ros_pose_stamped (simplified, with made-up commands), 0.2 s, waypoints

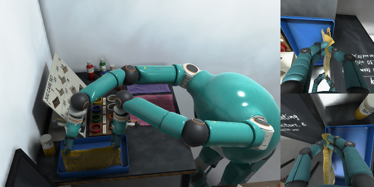R 769 -132 149, 39 5 -92, -33 -92 -19, 0, tips 0 -7 146, 12 7 147, -12 7 147. L 583 -57 149, 23 0 -97, 36 93 8, 0, tips 0 8 146, 12 -6 147, -12 -6 148. Base. Camera 880 784 1110, -35 -71 -61, -89 46 -3
right_pose: {position: {x: 0.7690, y: -0.1317, z: 0.1488}, orientation: {x: -0.962, y: 0.185, z: -0.190, w: 0.063}}
right_gripper: {position: 0.0000}
right_thumb: {thumb_x: 0.0000, thumb_y: -0.0074, thumb_z: 0.1464}
right_index: {index_x: 0.0115, index_y: 0.0070, index_z: 0.1470}
right_middle: {middle_x: -0.0115, middle_y: 0.0065, middle_z: 0.1473}
left_pose: {position: {x: 0.5834, y: -0.0571, z: 0.1492}, orientation: {x: 0.189, y: 0.975, z: 0.021, w: 0.114}}
left_gripper: {position: 0.0000}
left_thumb: {thumb_x: 0.0000, thumb_y: 0.0081, thumb_z: 0.1464}
left_index: {index_x: 0.0115, index_y: -0.0057, index_z: 0.1467}
left_middle: {middle_x: -0.0115, middle_y: -0.0061, middle_z: 0.1476}
base: {forward: 0.0000, left: 0.0000, turn_left: 0.000}

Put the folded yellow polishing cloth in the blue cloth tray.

right_pose: {position: {x: 0.7739, y: -0.1222, z: 0.1471}, orientation: {x: -0.958, y: 0.185, z: -0.204, w: 0.073}}
right_thumb: {thumb_x: 0.0000, thumb_y: 0.0060, thumb_z: 0.1398}
right_index: {index_x: 0.0115, index_y: -0.0028, index_z: 0.1430}
right_middle: {middle_x: -0.0115, middle_y: -0.0036, middle_z: 0.1431}
left_pose: {position: {x: 0.5859, y: -0.0479, z: 0.1478}, orientation: {x: 0.187, y: 0.975, z: 0.028, w: 0.115}}
left_thumb: {thumb_x: 0.0000, thumb_y: -0.0055, thumb_z: 0.1399}
left_index: {index_x: 0.0115, index_y: 0.0033, index_z: 0.1427}
left_middle: {middle_x: -0.0115, middle_y: 0.0049, middle_z: 0.1427}
base: {forward: 0.0002, left: 0.0000, turn_left: 0.000}
